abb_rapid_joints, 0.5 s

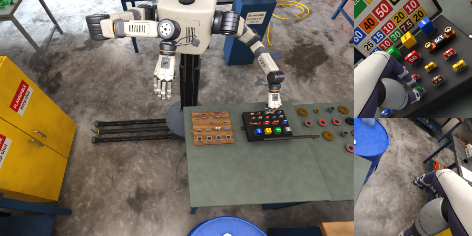R joints 113 18 -85 100 -103 93 -98, 521 19 1380, 0 0 -100, 100 0 0, 96, tips 15 -12 123, 21 106 124, 4 106 125, -13 107 122, -28 104 102. L joints -45 28 44 109 58 -47 -17, 270 561 954, 6 2 -100, -97 -23 -7, 0, tips 15 -40 124, 16 -55 126, 7 -45 63, -10 -42 56, -22 -42 51. Torso joints 892. Base. Camera 1023 181 2019, -48 -14 -86, -21 98 -4
T_ROB_R: MoveAbsJ [113.1,17.8,-84.5,100.4,-102.8,93.5,-98.4], vmax, fine, tool0;
T_ROB_R: g_MoveTo 96.0;
T_ROB_R: Set_thumb [15.0,-12.0,123.1];
T_ROB_R: Set_index [21.1,105.6,124.2];
T_ROB_R: Set_middle [4.0,106.3,125.3];
T_ROB_R: Set_ring [-12.5,106.7,121.6];
T_ROB_R: Set_little [-28.1,104.4,102.2];
T_ROB_L: MoveAbsJ [-44.9,27.9,44.4,108.7,58.3,-47.2,-17.4], vmax, fine, tool0;
T_ROB_L: g_MoveTo 0.0;
T_ROB_L: Set_thumb [14.9,-40.0,124.5];
T_ROB_L: Set_index [16.1,-55.1,125.6];
T_ROB_L: Set_middle [6.8,-44.6,63.0];
T_ROB_L: Set_ring [-10.4,-42.4,56.2];
T_ROB_L: Set_little [-21.8,-41.5,51.3];
Set_torso [892.1];
Set_base [0.0,0.0,0.0];

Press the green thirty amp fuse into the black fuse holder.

T_ROB_R: MoveAbsJ [113.1,17.6,-84.6,100.1,-102.9,93.5,-98.5], vmax, fine, tool0;
T_ROB_L: MoveAbsJ [-44.5,27.6,43.6,107.4,58.5,-46.1,-18.5], vmax, fine, tool0;
T_ROB_L: Set_thumb [16.9,-53.2,119.7];
T_ROB_L: Set_index [18.4,-42.5,121.2];
T_ROB_L: Set_middle [6.8,-44.6,62.8];
T_ROB_L: Set_ring [-10.6,-42.7,55.8];
T_ROB_L: Set_little [-21.4,-41.5,51.3];
Set_base [0.0,-0.1,0.0];
